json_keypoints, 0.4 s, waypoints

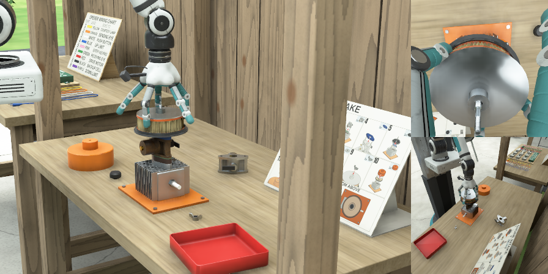R 474 -40 966, 0 0 -100, 72 70 0, 120, tips 0 -70 147, 107 -35 134, 39 54 147, -39 54 147, -108 -35 134. Base. Camera 31 -1671 1395, 32 91 -28, 94 -33 0
{"arm": {"points": [473.9, -39.7, 1086.0, 423.3, -88.3, 966.1, 523.9, 9.1, 965.9], "thumb": [0.0, -70.3, 146.8], "index": [107.3, -35.0, 133.6], "middle": [39.2, 54.3, 146.9], "ring": [-39.2, 54.0, 146.7], "little": [-108.3, -34.9, 133.5]}, "base": [0.0, 0.0, 0.000]}

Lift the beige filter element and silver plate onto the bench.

{"arm": {"points": [474.7, -40.5, 1138.0, 429.3, -83.5, 1017.9, 519.3, 3.8, 1018.1], "thumb": [0.0, -58.1, 146.9], "index": [98.2, -31.9, 140.3], "middle": [32.7, 45.2, 146.8], "ring": [-32.0, 43.9, 146.6], "little": [-101.1, -32.9, 139.2]}, "base": [-0.1, -0.1, 0.000]}
